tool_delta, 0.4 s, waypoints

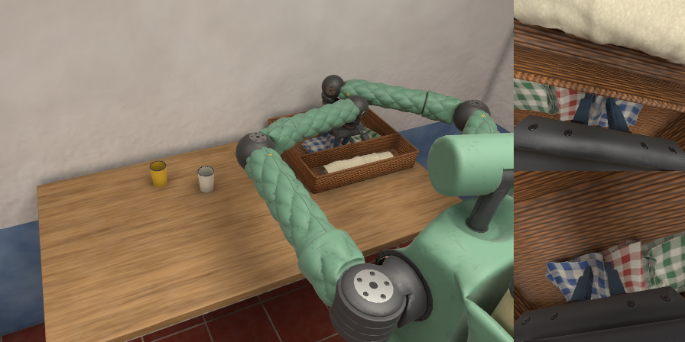R 325 969 1466, 2 100 -5, 92 1 39, 25. L 364 968 1376, -10 97 22, -92 -1 -39, 26. Base. Camera 1019, 2 63 78, 100 -4 0

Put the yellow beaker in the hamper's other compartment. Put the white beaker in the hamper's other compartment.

R500527495500500500504 L498472494500500500503 B500500500
